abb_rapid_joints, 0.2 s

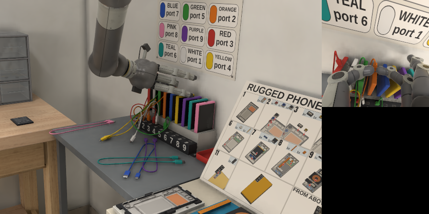R joints 44 74 46 104 32 -73 52, 801 -147 182, 87 -34 -36, -30 -94 16, 4, tips 0 -15 158, 30 95 176, 0 12 160, -30 98 174. Torso joints 916. Base. Camera -263 -810 473, 80 53 -29, 56 -83 4
MoveAbsJ [43.7,74.5,45.9,103.7,31.8,-73.3,51.8], vmax, fine, tool0;
g_MoveTo 4.2;
Set_thumb [0.0,-15.1,158.4];
Set_index [30.3,94.6,176.0];
Set_middle [0.0,12.4,160.4];
Set_ring [-30.3,98.1,174.1];
Set_torso [915.9];
Set_base [0.0,0.0,0.0];

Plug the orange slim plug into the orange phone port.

MoveAbsJ [45.0,75.2,45.1,103.2,26.8,-68.9,52.8], vmax, fine, tool0;
g_MoveTo 0.0;
Set_thumb [0.0,1.2,146.9];
Set_index [30.3,94.7,175.9];
Set_middle [0.0,-12.7,143.4];
Set_ring [-30.3,94.3,175.9];
